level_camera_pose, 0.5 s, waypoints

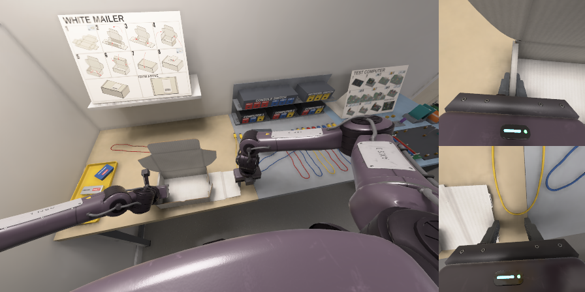R 128 665 298, 10 100 1, 99 -10 14, 54. L -274 665 273, -8 83 55, 99 0 14, 9. Base. Camera 687, 0 78 62, 100 0 0
R532666325510600501599490514054 L431666318492583555599500514009 B500500500

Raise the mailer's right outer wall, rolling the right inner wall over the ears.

R525656324509600501599491514056 L432668318492582557599500513008
